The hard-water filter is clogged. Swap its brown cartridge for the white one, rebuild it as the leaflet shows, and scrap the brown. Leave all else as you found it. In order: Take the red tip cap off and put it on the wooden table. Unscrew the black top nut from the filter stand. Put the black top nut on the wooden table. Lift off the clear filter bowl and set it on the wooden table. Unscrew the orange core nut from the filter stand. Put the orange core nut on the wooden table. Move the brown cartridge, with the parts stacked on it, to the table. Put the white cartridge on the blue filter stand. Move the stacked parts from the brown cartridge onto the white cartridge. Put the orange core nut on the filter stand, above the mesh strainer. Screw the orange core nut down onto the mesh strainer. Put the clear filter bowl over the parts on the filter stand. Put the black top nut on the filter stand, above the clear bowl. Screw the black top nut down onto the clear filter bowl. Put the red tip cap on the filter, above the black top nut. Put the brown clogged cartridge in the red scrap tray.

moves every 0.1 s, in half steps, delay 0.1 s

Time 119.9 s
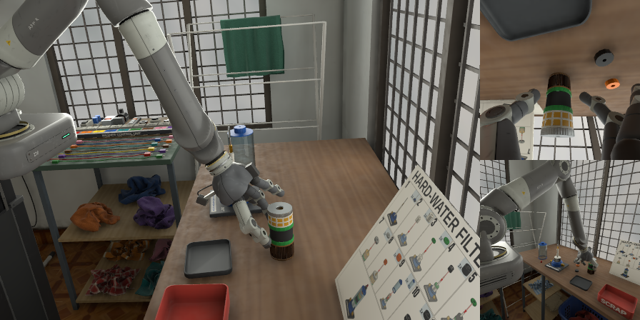C523 R514637461551585490520500598075t500450676i530625657m500548678r470625657e432493480

R523512495
hold
hold
R500498500
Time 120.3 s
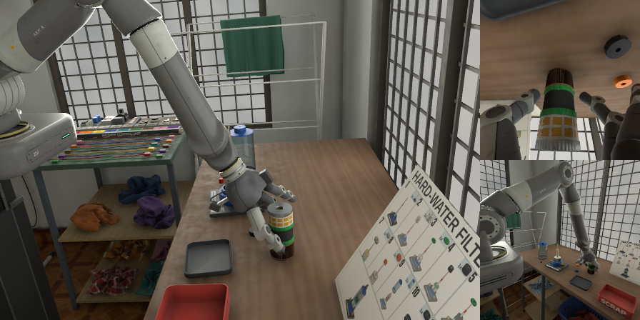C523 R519640459551585490520500598075t500450676i530625657m500548678r470625657e434496480

hold
Rt500504500m500496500
Rt500505500m500495500
Rt500505500m500495500
